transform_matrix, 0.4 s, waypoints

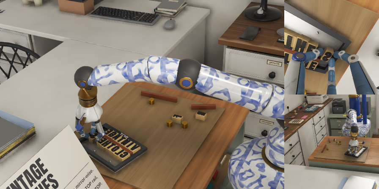R 695 185 41, 10 -8 -99, 96 -25 12, 23, tips 0 -33 147, 12 7 146, -11 6 147. Base. Camera -111 1139 988, 44 -72 -54, -87 -50 -5
matrix: 0.255 0.961 0.105 0.695 0.966 -0.248 -0.078 0.185 -0.049 0.121 -0.991 0.041; gripper: 0.023; thumb: 0.000 -0.033 0.147; index: 0.012 0.007 0.146; middle: -0.011 0.006 0.147
base: 0.000 0.000 0.000

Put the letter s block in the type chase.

matrix: 0.255 0.961 0.105 0.696 0.966 -0.248 -0.078 0.185 -0.049 0.121 -0.991 0.057; thumb: 0.000 -0.035 0.148; index: 0.009 0.006 0.148; middle: -0.010 0.006 0.146
